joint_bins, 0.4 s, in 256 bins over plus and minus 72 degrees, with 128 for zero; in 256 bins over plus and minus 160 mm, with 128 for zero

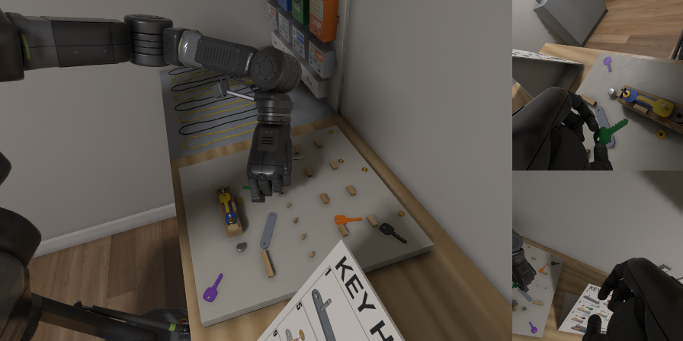R joints 134 7 -68 92 -82 113 -93, 299 46 562, 0 0 -100, 100 0 0, 11, tips 18 29 106, 17 65 108, 6 44 74, -10 40 66, -21 39 60. L joints 61 46 -69 86 105 -75 -74, 441 189 84, 1 0 -100, 25 97 0, 8, tips 18 -30 107, 18 -62 108, 7 -44 63, -10 -42 57, -22 -41 51. Torso joints 378. Base. Camera 472 -204 533, -8 71 -70, 99 -1 -12

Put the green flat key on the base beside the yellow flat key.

128 128 128 128 128 128 128 30 128 128 128 128 128 128 128 128 128 128 128 128 128 128 128 134 112 118 130 127 96 87 0 128 128 128 128 128 128 128 128 128 128 128 128 128 128 128 128 128 128 128
